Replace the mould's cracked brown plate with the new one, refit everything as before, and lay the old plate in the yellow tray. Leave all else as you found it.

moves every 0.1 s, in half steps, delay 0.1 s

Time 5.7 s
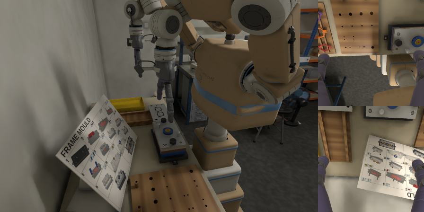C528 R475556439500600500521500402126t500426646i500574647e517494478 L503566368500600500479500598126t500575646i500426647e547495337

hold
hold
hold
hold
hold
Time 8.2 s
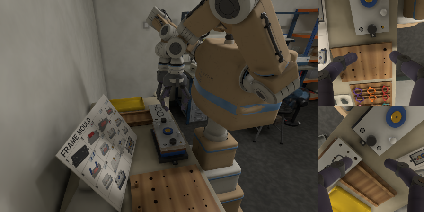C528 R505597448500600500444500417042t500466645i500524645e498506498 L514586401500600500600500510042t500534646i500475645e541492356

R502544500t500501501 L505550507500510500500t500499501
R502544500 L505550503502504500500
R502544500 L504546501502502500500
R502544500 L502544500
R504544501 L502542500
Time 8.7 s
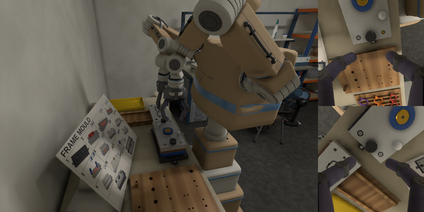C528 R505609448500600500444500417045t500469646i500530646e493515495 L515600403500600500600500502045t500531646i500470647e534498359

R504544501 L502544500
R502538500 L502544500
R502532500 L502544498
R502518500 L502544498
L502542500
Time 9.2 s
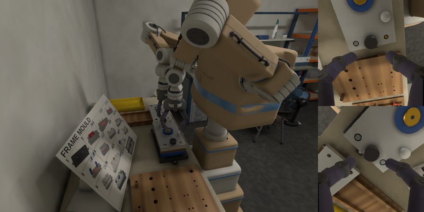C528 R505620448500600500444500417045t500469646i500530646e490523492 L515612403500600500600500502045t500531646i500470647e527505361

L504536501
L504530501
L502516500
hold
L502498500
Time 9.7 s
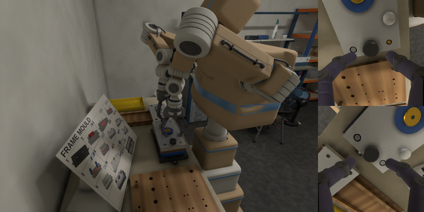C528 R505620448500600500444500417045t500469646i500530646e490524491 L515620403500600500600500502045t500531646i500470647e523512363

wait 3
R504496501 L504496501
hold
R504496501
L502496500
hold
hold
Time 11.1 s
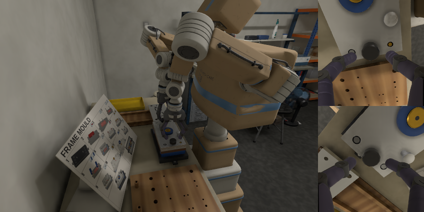C528 R506624448500600500444500417045t500469646i500530646e489526490 L515623403500600500600500502045t500531646i500470647e521515364

R502518500t500505500e499510494 L502520500t500495500i500505500
R502510500t500505500i500496500 L502510500t500495500i500505500
R502502500500502500500t500505500i500496500 Lt500495500i500505500
Rt500505500i500496500 Lt500495500i500505500
Rt500505500i500496500 Lt500495500i500502500
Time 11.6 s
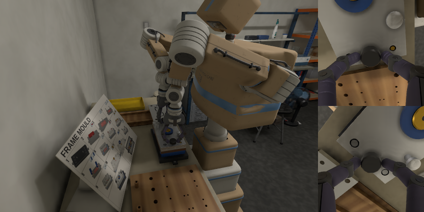C528 R506629448500600500444500417030t500477646i500524646e489529489 L515628403500600500600500502030t500523646i500476647e519519365

Rt500507497i500490497 Lt500492497i500513496
Rt500523490i500467485 Lt500476489i500535483
R502498500500492500500t500536479i500451467 L502498500500492500500t500463478i500552464
R502496500500450500500t500539475i500447460 L502498500500452500500t500461475i500554459
R502496500500406500500t500540475 L502496500500406500500t500461475i500554459
R502496498500384502500t500539476e506484493 L502496500500382500500
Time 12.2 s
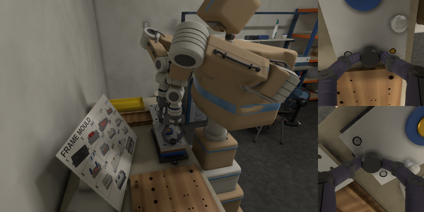C528 R506629448500600500465500407024t500480645i500521646e489529489 L515629403500600500597500525024t500519645i500479646e519519364

R502496498500380500500i500447461 L500496500500380500500
R502496498500380500500 L502496498500380500500
R502496498500380500500e508484493 L502496498500380500500
R502496498500378500500 L502496498498378500500
R504496499500380500500 L502496498498382500500
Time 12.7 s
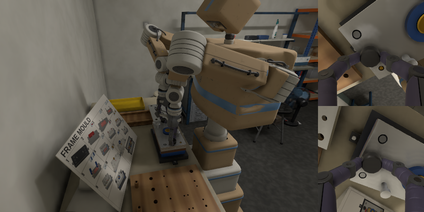C528 R505629448500600500567500425024t500481645i500521646e490525487 L515629403500600500522500597024t500519645i500479646e518524361

R504496499500380500500e508484491 L502496498500380500500e498512491
R504496501500380500500 L504496499500380500500
R504496501500380500500 L504496499500380502500
R504496501500378500500 L504496499500378500500
R504496501500380502500e510484490 L504496499500380500500
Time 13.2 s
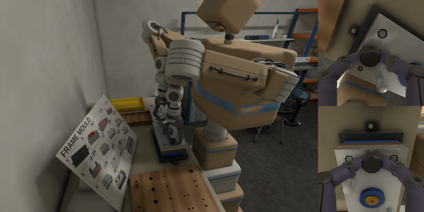C528 R505629447501600500597499526024t500480645i500521646e492522486 L515629403500600500423500564024t500519645i500479646e517528359

R504496501500382502500 L506496499500382500500
R504496501500382500500 L506496499500382500500e499512496
R503496503500378500500 L506496501500378500500
R503496503500380500500e510484490 L506496501500380500500
R503496503500382500500 L506496501500382500500
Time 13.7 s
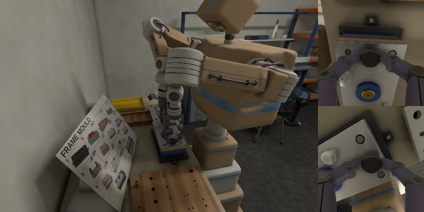C528 R505629447500600500521500598024t500480645i500521646e494518483 L515629402500600500408500461024t500519645i500479646e516532357

R502496502500380500500 L506496501500382500500
R502496502500380500500 L505496503500380500500e500504500
R502496502500380500500e499500504 L503496503500378500500e502490502
R502496502500378500500 L503496503500378500500
R502496502498380500500 L503496503500382500500
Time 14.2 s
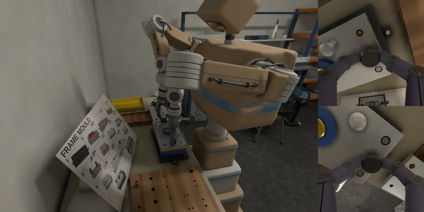C528 R506629447500600501423500564024t500480645i500521646e497515481 L515629402500600500493500400024t500519645i500479646e516534356

R502496502498380500500t500530484i500456474e494504507 L503496503500382500500t500470484i500545473e498504498
R500496502500380500500t500511496i500483494 L503496503500380500500t500489496i500518494e501490504
R500496502500398500500t500499500i500501500 L502496502500396500500t500501500i500499500
R502496500500478500500t500497500i500503500 L502496502500478500500t500503500i500497500
R502496500500564500500t500496500i500504500 L502496502500564500500t500504500i500495500e502488502
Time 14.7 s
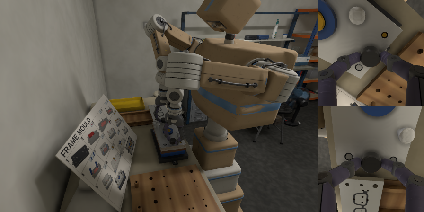C528 R506628448500600500404500472028t500478645i500522646e497515481 L515628403500600500578500438028t500522646i500477647e516534356

R502498500500610500500i500503500 L502498500500610500500t500505500i500495500
R502498500500618500500 L502498500500618500500t500505500
R502498500500622500500t500499500 L502498500500622500500i500498500e503484507
R502498500500622502500t500498500i500501500 L502496500500620500500
R504498501500620502500 L502496500500620500500
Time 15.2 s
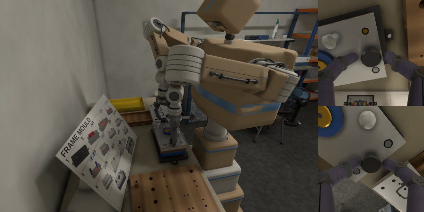C528 R505628447500600500425500566035t500474645i500526646e494518483 L515628403500600500490500401039t500528646i500472647e516531357

R504498501500618500500t500498501i500501501e492512509 L502498500500620500500
R502496500500618500500 L502498500500618500500
R502496500500620500500 L504498501500620500500
R502498500500620500500 L502496500500620500500
R502498500500620500500e495512505 L502496500500620500500
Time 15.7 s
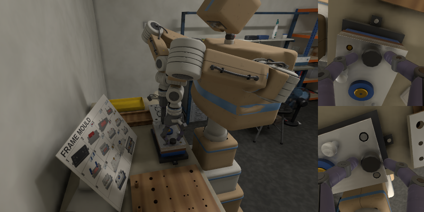C528 R506628448500600500523500597038t500472646i500527647e492522486 L515628403500600500407500462039t500528646i500472647e517527359

R502498500502622500500 L502498500500622500500
R504498501502622500500 L502498500500622500500
R502498500500622500500 L502498500500622500500
R502498500500622502500 L502498500500622500500e504482509
R502498500500622500500 L502498500500620500500
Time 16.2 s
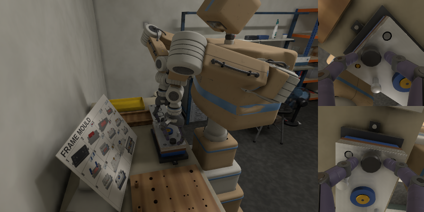C528 R506628448500600500597500524038t500472646i500527647e490526488 L515628403500600500425500566039t500528646i500472647e518524361

R502498500500620500500e494512507 L502496500502620500500
R502498500500620500500 L504496499502620500500
R502496500502620500500 L502496498500622500500
R502496498500622500500 L502498500500622500500e505484513
R502498500500622502500 L502498500500622500500
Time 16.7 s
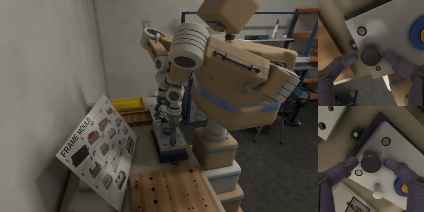C528 R506628448500600500566500425038t500472646i500527647e488529489 L515628403500600500524500597039t500528646i500472647e519520363

R502498500500620502500e498510502 L504498501500620500500
R504498501500622500500t500506500i500494500 L502498500500622500500t500496500i500505500
R502498500500618500500 L502498500500618500500
R502498500500612500500t500506500i500494500 L500498500500612500500i500505500e505488513
R502498500500574500500t500506500i500497500 L502496500500572500500t500496500i500505500
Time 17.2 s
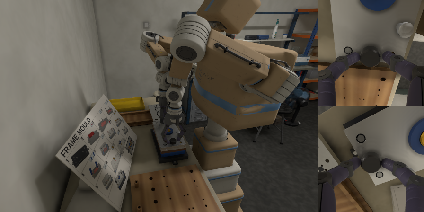C528 R506628448500600500463500407030t500477646i500523647e487533490 L515628403500600500597500523033t500525646i500476647e520516367

Rt500509497i500487496 L502496500500526500500t500496501i500505500
Rt500524489i500464482 Li500501500
Rt500537478i500448464 Lt500494498i500511496
R502496498500492500500t500540475i500446458 L502498500500492500500t500478490i500534484
R502496498500452500500t500540475i500445458 L502498500500452500500t500465479i500550466
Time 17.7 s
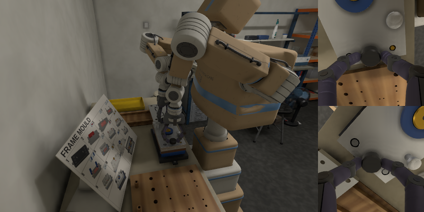C528 R506629448500600500444500417024t500480646i500521646e487534491 L515628403500600500600500503027t500522646i500478647e521515369

R502496498500406500500e502484498 L502498500500408500500t500461476i500554460
R502496498500384500500t500539475 L502496500502384500500t500461476i500554459
R502494498500380500500 L502496498500380502500e495512485
R502494498500378500500 L502496498500378500500
R504496499500378500500e505482495 L502496498500378500500
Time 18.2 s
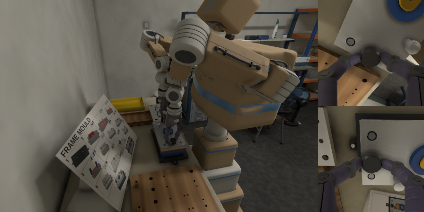C528 R505629448500600500528500404024t500480645i500521646e488532490 L515628403500600500562500578024t500520645i500479646e520518366

R504496499500378500500 L502496498500378500500
R504494499500378500500 L504496499500378500500e496512491
R504496501500378500500 L504496499500378500500
R504496501500380500500 L504496499500382500500
R504494501502378500500e508482491 L504496501500380500500
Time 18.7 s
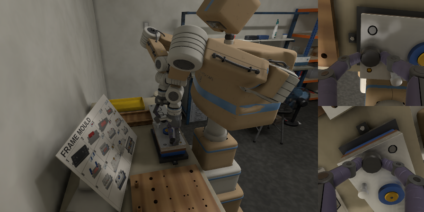C528 R505629447500600500598500482024t500481645i500521646e489528489 L515628403500600500458500591024t500520645i500479646e518521362

R504494501502382500500 L504496501498382500500
R504496501500380500500 L504496501498378500500
R503496503500382500500e507484495 L504496501500380502500e496512491
R503494503500380500500 L504496501500382502500
R503494503500378500500 L504496501500380500500
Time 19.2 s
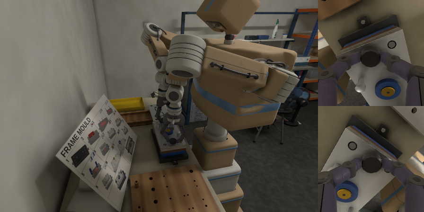C528 R505628447500600500561500579024t500480645i500521646e491524486 L515628403500600500400500504024t500520645i500479646e517526360

R503496503500380500500 L504496501500380500500e496516489
R502496502500378500500 L504496501500378500500
R502494502500380500500e509482494 L504496501500380500500
R502494502500380500500 L504496501500378500500
R502494502500380500500 L503496503500380500500e498512498
